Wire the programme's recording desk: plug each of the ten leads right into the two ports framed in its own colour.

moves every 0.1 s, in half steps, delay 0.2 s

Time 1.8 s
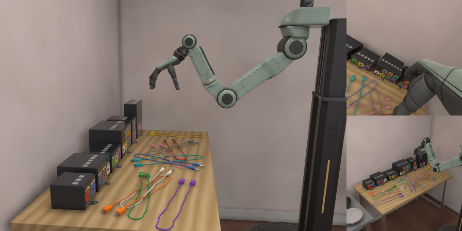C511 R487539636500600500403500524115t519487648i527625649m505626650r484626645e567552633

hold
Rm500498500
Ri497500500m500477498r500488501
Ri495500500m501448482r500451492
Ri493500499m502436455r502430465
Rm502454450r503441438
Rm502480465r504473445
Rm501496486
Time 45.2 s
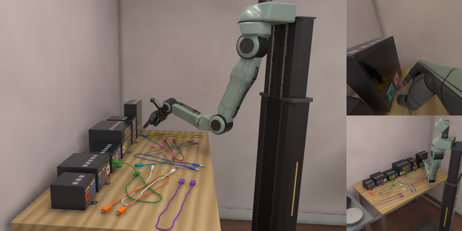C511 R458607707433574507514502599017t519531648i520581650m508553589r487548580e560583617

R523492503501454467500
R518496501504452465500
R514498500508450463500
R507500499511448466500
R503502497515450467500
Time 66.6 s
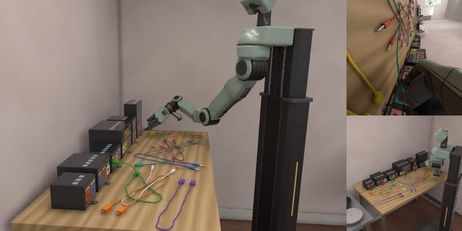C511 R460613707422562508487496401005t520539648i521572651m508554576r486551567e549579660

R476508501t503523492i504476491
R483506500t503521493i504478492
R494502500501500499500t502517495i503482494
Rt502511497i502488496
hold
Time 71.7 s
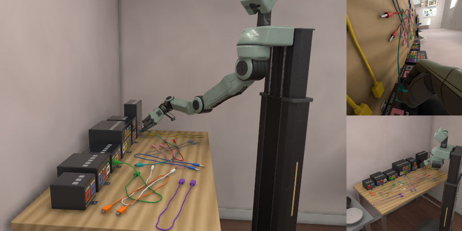C511 R452616708423564502493495400006t520539649i521572651m508554575r486551567e541567666

Rt501519494i503481494
Rt501521493i503479493
Rt502525491i504476491
R499502499
R504502499
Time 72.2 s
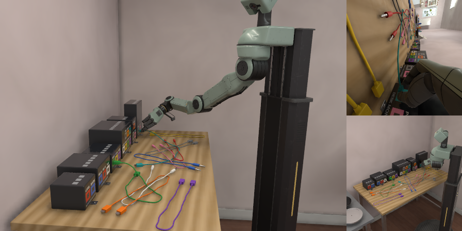C511 R452616708423564502493495400005t520539649i521572651m508554575r486551567e541566667

R508502497
R510498499t503517495i499481493
R507498499t503510497i498488496
R504500501t504510497
hold
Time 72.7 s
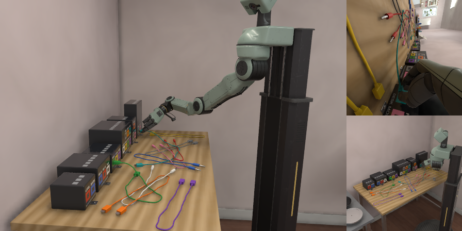C511 R454616707423564502493495400005t519539648i522572651m508554575r486551567e542569665

R500500500i502489497
R499498499
R500498500501500499500
R500496503
R497498503503500500500
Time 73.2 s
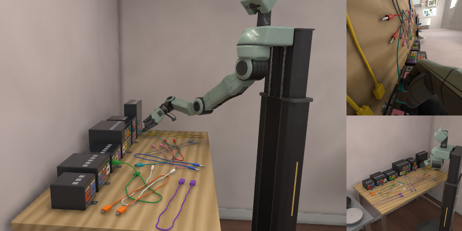C511 R454616708423564502493495400006t521539648i521573651m508554575r486551567e542569665

R496500501
R494500500
R493498501
R492500500
R492500500
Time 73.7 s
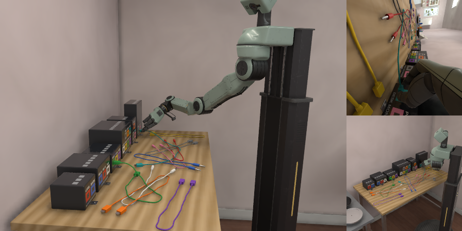C511 R453615708423564503493496400006t521539648i521573651m508554575r486551567e542568666

Rt500511497i502487496
Rt499513497i502485495
Rt499515496i502482494
Rt500518495i503480493
Rt500521492i504477491
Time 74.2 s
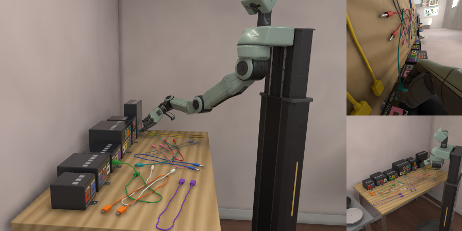C511 R452615708423564503493496400005t522539648i521573651m508554575r486551567e541567666

R500500500t500524492i504475490
R507500499t500523492
R510502499
R510500499t501517495i503481494
R507498499t500510497i502488496
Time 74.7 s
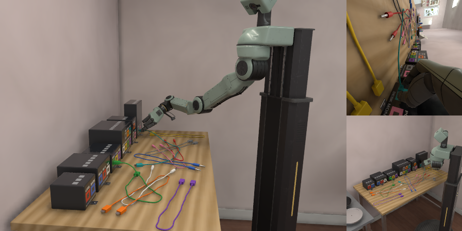C511 R453615708423564503493496400005t520540648i521572651m508554575r486551567e542568666

hold
hold
hold
R508496500500502500500
R521494499500506500500
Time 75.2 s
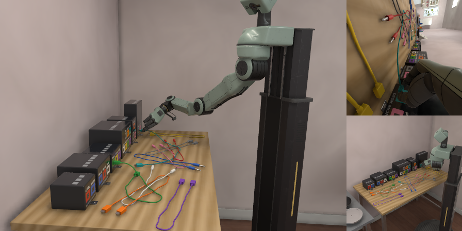C511 R454615708423564503493496400006t520539648i521572651m508554575r486551567e543569665

R538498496500510500500
R554502494501514501500
R565504494503516503500t501514496i502485495
R572504493503518503500t502516495i503483494
R579506491501520501500t502519494i503481493
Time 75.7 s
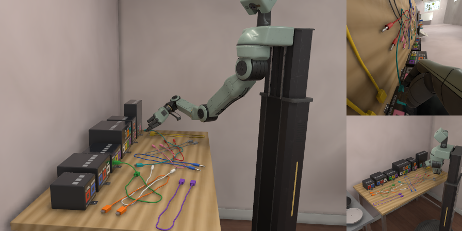C511 R464615708424564511484497401006t520539648i521572651m508554575r486551567e553584657

R589510493501522501500t502521493i503479492
R589514493503522503500t503523492i504477491
R576520494501520501500t503524492i504476491
R555526496501514501500
R528532497501508501500t503522493i504478492
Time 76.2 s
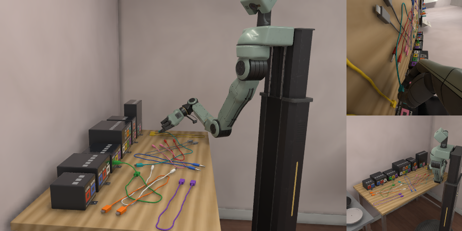C511 R485617707426562526466499406005t520539648i521572650m508554575r486551567e567598645

R510530499t502519494i503480493
R501520501t501512497i502487496
R501508501t501511497i502488497
hold
R500500500
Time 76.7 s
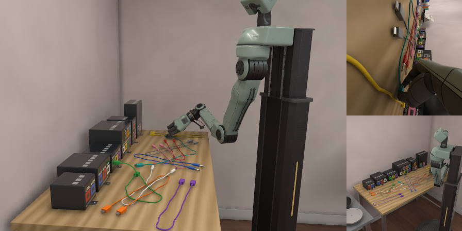C511 R493624706428561532459500409005t520539648i521572651m508554575r486551567e572603638

hold
hold
Rt501506498i501493498
Rt500501500i500499500
Rt500499500i500501500
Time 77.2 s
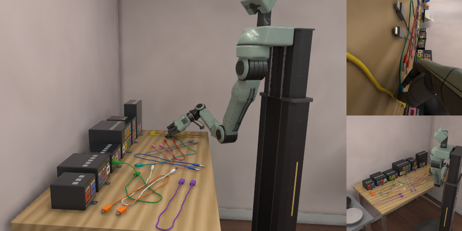C511 R493624707428561532459500409006t520539648i521573651m508554575r486551567e572602638

hold
Rt500499500i500501500
hold
Rt500496500i499504500
Rt500495500i499505499m500499506r500498505
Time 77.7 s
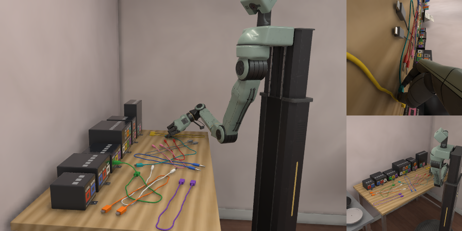C511 R493624707428562532459500409009t520537649i521575651m508554575r486551567e572602638

Rt500496500i499504499m500499505r500499506
Rt500499500i500501499m500499509r501499506
Rt500501500m500500504r501499507
Rt500502500
R500500500500498500500m499500503r500499505
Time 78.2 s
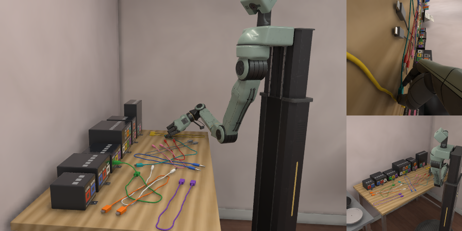C511 R493624707428561532459500409015t519532649i520579650m509553581r486550573e572602638

R503502500500492500500m499501504
R504502501500488500500m500500503
R506502503500488500500m500500503
R504504501499490499500
Ri500499500m500500502
